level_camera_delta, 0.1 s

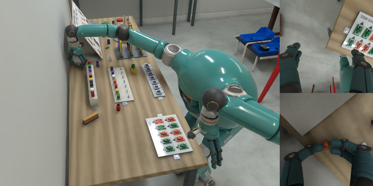R -389 833 1346, 1 100 1, 94 0 -35, 15, tips 0 -16 129, 12 16 131, -12 16 131. L 226 725 598, 1 100 0, -48 0 88, 126, tips 0 75 145, 12 -74 147, -12 -74 147. Base. Camera 1640, 0 61 79, 100 0 0

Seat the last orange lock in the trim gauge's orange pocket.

R500503500500500500494t500502500i500495500m500495500 L500500500
